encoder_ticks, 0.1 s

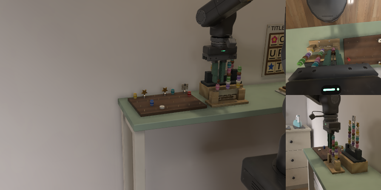R joints -22 21 99 0 60 18, 450 84 939, 0 0 -100, -7 100 0, 14. Torso joints 387. Camera -578 574 1262, 93 -19 -33, -21 -98 -1
1803,2286,3178,2047,2729,2250,14,387

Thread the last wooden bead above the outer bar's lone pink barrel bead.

1802,2290,3184,2047,2718,2251,29,387
